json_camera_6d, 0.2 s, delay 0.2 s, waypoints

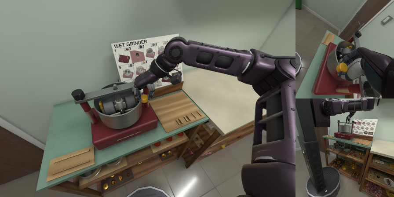R -14 -4 438, 1 69 72, -100 1 0, 20, tips 13 22 104, 20 55 106, 5 54 105, -9 36 47, -18 35 43. Base. Head -8 46. Camera 1395, 0 -69 -72
{"arm": {"position": [-0.014, -0.004, 0.438], "rotation": [0.007, 0.719, -0.695, -1.000, 0.010, 0.001], "gripper": 0.020, "thumb": [0.013, 0.022, 0.104], "index": [0.020, 0.055, 0.106], "middle": [0.005, 0.054, 0.105], "ring": [-0.009, 0.036, 0.047], "little": [-0.018, 0.035, 0.043]}, "base": [0.000, 0.000, 0.000], "head": [-0.138, 0.803]}

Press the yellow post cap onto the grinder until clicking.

{"arm": {"position": [-0.106, -0.058, 0.420], "rotation": [0.110, 0.714, -0.691, -0.994, 0.080, -0.076], "gripper": 0.006, "thumb": [0.014, 0.037, 0.100], "index": [0.019, 0.047, 0.103], "middle": [0.005, 0.048, 0.103], "ring": [-0.009, 0.035, 0.048], "little": [-0.018, 0.034, 0.043]}, "base": [0.000, 0.000, -0.001], "head": [-0.138, 0.803]}
